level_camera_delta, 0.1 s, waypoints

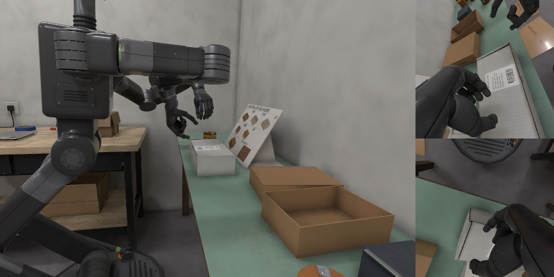R -63 153 862, 86 50 -9, -48 86 15, 34, tips 15 13 124, 15 80 126, 6 43 74, -10 40 66, -22 39 60. L -34 129 1099, 1 100 0, -43 0 91, 31, tips 15 -24 125, 22 -69 126, 4 -70 125, -13 -71 122, -28 -72 109. Base. Camera 343, 1 21 98, 100 -2 0

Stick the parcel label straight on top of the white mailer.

R500501499499500500500t500500500i500500500m500500500r500500500l501500499 L500498504500499501501t500500500i499500500m501500500r500500500l500500500 B500500500
